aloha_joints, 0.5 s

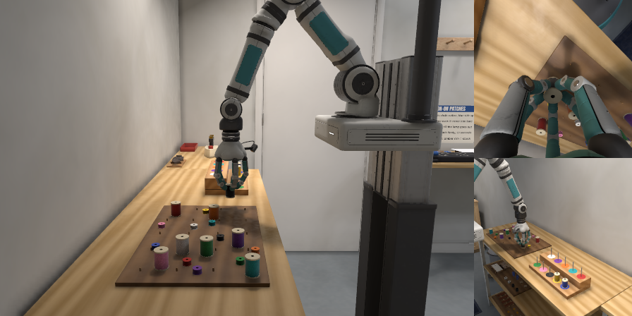R joints -2 31 127 0 21 -70, 465 14 92, 0 0 -100, 32 95 0, 26, tips 0 -20 147, 18 -6 147, 12 17 147, -13 18 147, -20 -6 146. Torso joints 808. Base. Camera 455 1190 396, -1 -98 -18, -100 1 1
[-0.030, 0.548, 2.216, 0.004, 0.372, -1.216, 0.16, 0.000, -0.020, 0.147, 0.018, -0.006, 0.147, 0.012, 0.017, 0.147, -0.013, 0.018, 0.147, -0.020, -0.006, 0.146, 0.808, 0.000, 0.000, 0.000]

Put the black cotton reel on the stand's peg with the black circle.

[0.210, 0.423, 2.230, 0.005, 0.486, -1.456, 0.07, 0.000, -0.008, 0.141, 0.005, -0.002, 0.139, 0.002, 0.003, 0.138, -0.004, 0.005, 0.138, -0.004, -0.001, 0.138, 0.808, 0.000, 0.000, 0.000]
